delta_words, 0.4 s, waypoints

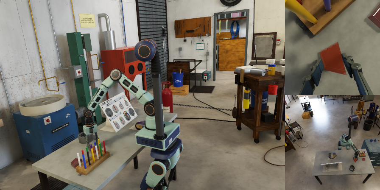R -451 813 1488, 0 100 0, -83 0 -56, 55. Base. Camera 850, -2 28 96, 100 8 0

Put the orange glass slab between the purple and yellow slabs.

R right 51 up 47 away 51 tipaway 2 cw 21 tipleft 9 close 11 B500500500
